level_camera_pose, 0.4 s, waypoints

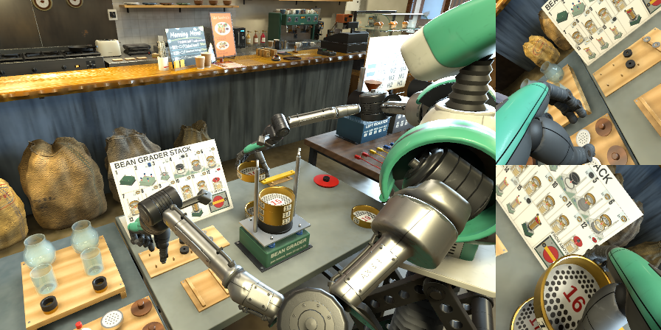R 26 581 1088, 3 100 -2, -85 4 53, 96, tips 14 -17 120, 22 113 119, 4 114 120, -12 112 119, -28 110 98. L -204 539 598, 0 100 -1, 57 0 -82, 37, tips 15 -21 125, 24 -73 126, 6 -73 125, -10 -40 66, -21 -39 59. Base. Camera 790, 1 45 89, 100 -1 0
R507645522503600498415504553096t500500500i500500500m500500500r500500500l500500500 L449635400500600499557500418037t500500500i500500500m500500500r500500500l500500500 B500500500

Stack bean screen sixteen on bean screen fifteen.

Rt501515503i499486505m501495501 L449631399500600499557500418036m500500501l500500499
